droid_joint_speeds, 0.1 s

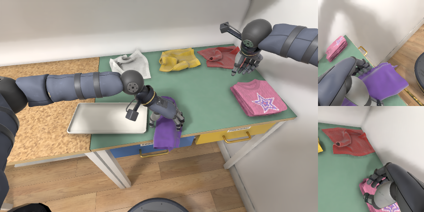R joints 99 40 -106 83 -116 76 -90, 663 -271 932, -1 8 -100, 76 -64 -6, 21, tips 15 29 124, 21 65 125, 4 65 126, -13 65 121, -28 67 110. L joints 75 36 -91 107 93 -50 -25, 424 9 841, -5 -1 -100, 1 100 -1, 84, tips 15 3 124, 21 -96 125, 4 -96 125, -13 -97 122, -28 -97 106. Torso joints 643. Base. Head 5 52. Camera 125 6 1348, 61 5 -79, 9 -100 0

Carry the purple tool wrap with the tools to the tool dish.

[0.00, 0.00, 0.00, 0.00, 0.00, 0.00, 0.00, 0.79, 0.000, 0.000, 0.000, 0.000, 0.000, 0.000, 0.000, 0.000, 0.000, 0.000, 0.000, 0.000, 0.000, 0.000, 0.000, -0.06, -0.01, -0.02, -0.04, -0.04, 0.04, -0.04, 0.13, 0.000, 0.000, 0.000, 0.000, 0.000, 0.000, 0.000, 0.000, 0.000, 0.000, 0.000, 0.000, 0.000, 0.000, 0.000, 0.000, 0.000, 0.000, 0.00, 0.00, 0.00]
